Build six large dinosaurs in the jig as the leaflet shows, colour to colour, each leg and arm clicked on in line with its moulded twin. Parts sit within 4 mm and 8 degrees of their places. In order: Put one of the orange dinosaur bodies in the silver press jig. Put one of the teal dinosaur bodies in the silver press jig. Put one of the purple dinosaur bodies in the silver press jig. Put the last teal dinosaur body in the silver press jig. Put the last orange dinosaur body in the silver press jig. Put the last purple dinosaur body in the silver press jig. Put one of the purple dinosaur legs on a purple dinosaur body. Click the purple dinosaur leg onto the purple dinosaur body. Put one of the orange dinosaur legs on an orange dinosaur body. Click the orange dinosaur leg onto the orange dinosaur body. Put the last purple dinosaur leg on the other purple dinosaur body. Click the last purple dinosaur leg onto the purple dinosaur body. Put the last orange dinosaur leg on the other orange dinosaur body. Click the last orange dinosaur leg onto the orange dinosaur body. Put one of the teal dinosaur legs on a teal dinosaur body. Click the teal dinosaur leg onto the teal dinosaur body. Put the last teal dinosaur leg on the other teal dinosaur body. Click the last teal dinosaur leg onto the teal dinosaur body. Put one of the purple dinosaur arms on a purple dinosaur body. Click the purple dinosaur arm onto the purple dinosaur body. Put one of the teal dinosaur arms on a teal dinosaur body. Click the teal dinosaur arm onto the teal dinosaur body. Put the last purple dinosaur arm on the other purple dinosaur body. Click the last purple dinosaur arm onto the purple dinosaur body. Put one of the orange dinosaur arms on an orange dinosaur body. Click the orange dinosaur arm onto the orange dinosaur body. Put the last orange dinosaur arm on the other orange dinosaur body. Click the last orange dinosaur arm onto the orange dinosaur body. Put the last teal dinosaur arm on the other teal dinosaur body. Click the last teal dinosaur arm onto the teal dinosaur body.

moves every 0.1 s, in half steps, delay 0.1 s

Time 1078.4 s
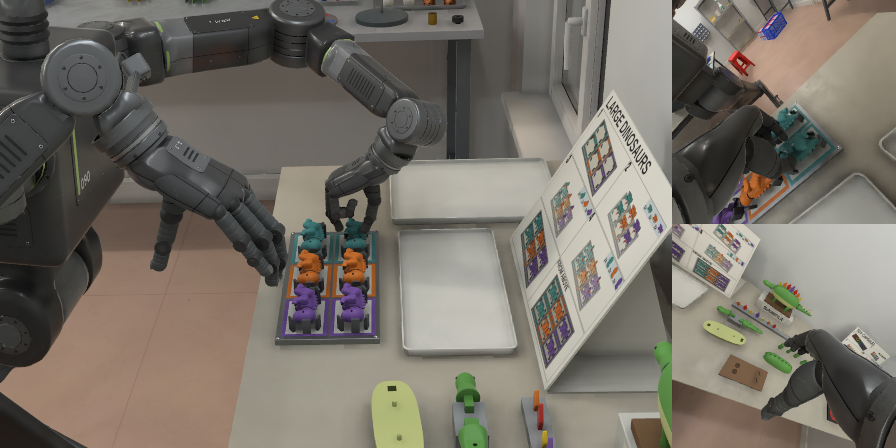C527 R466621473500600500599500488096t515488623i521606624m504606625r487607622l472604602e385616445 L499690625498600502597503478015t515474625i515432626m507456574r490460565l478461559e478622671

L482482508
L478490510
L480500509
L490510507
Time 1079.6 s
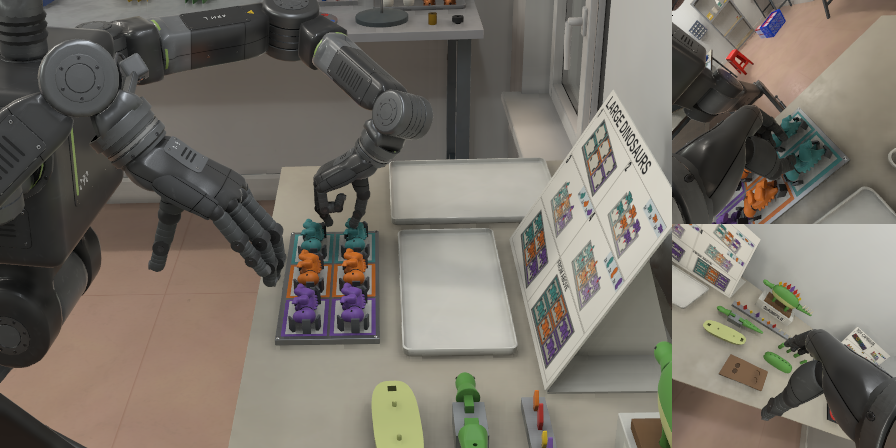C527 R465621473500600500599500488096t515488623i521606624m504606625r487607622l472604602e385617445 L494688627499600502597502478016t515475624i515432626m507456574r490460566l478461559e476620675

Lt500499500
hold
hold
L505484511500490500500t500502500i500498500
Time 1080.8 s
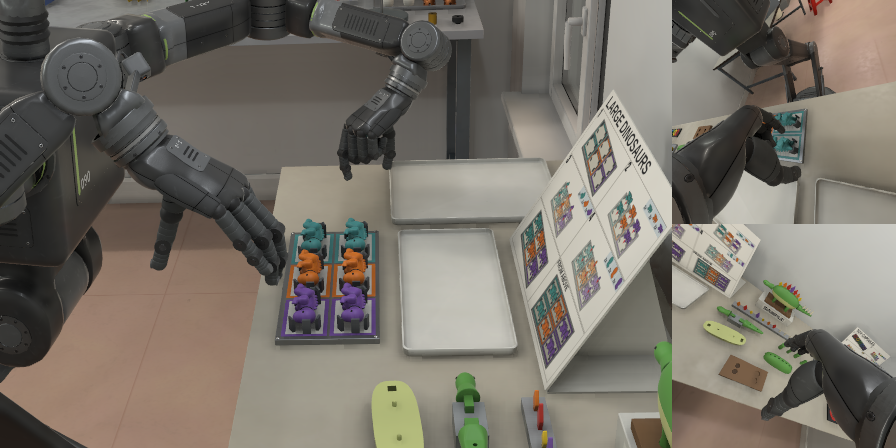C527 R465620474500600500599500488096t515488623i521606624m504606625r487607622l472604602e385616445 L509672651499600500578501563040t515491625i515415626m507456574r490460566l478461559e461615695

L530474552501446497500
L517488528502470499500
L507498510
L500504500500498500500
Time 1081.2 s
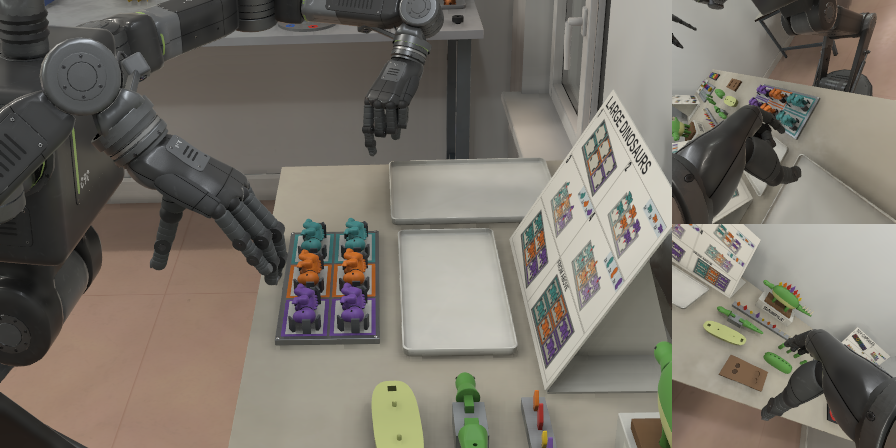C527 R465620474500600500599500488096t515488623i521606624m504606625r487607622l472604602e385616445 L514668660499600500553500585040t515491625i515415626m507456574r490460566l478461559e458615698

hold
hold
L498498501
hold
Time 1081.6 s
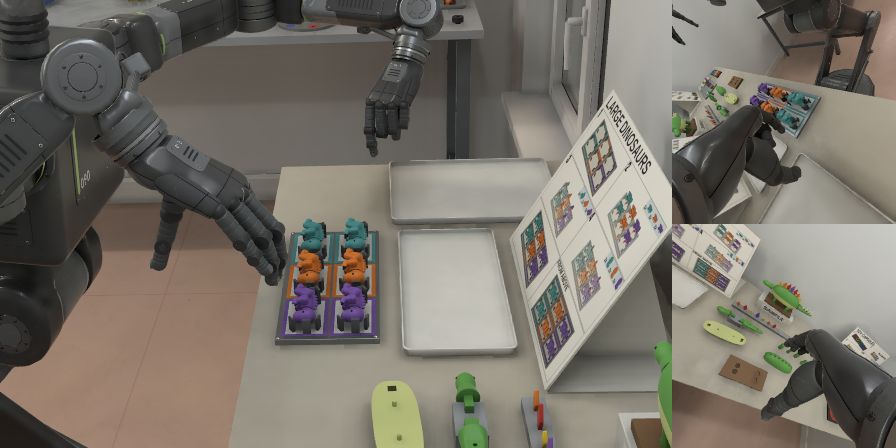C527 R465621474500600500599500488096t515488623i521606624m504606625r487607622l472604602e385616445 L514668660500600500553500585040t515491625i515415626m507456574r490460566l478461559e458615698

hold
hold
hold
hold
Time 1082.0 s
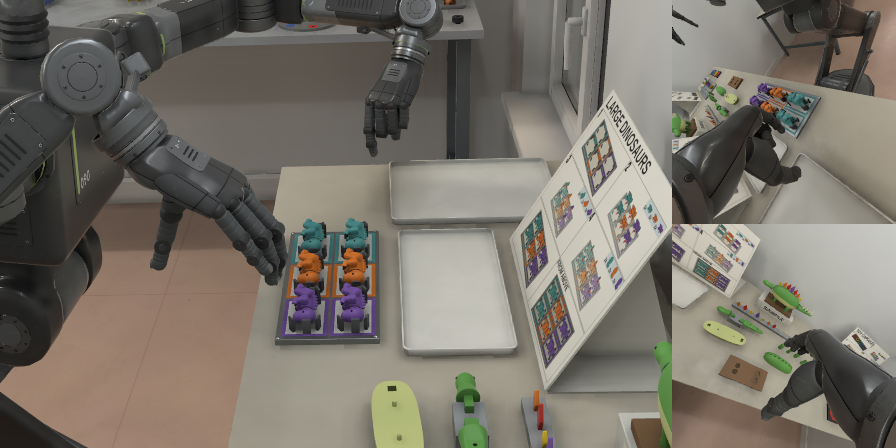C527 R465621474500600500599500488096t515488623i521606624m504606625r487607622l472604602e385616445 L514668660500600500553500585040t515491625i515415626m507456574r490460566l478461559e458615699

hold
hold
hold
hold
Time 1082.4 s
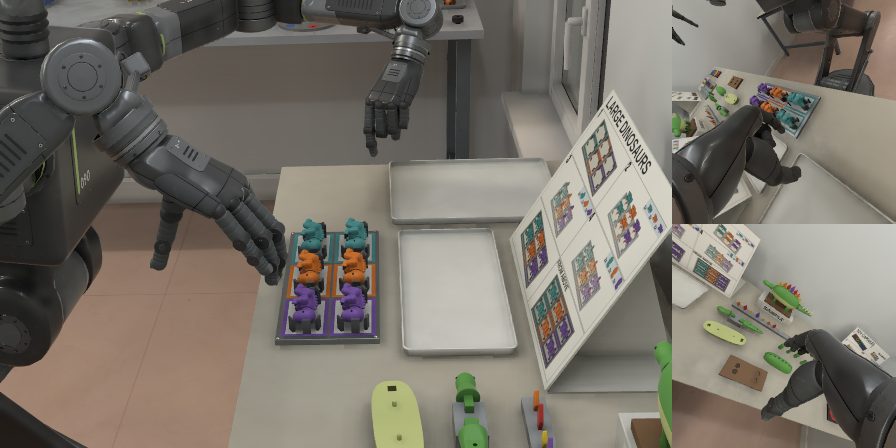C527 R465621474500600500599500488096t515488623i521606624m504606625r487607622l472604602e385616445 L514668660500600500553500585040t515491625i515415626m507456574r490460566l478461559e458615699

done
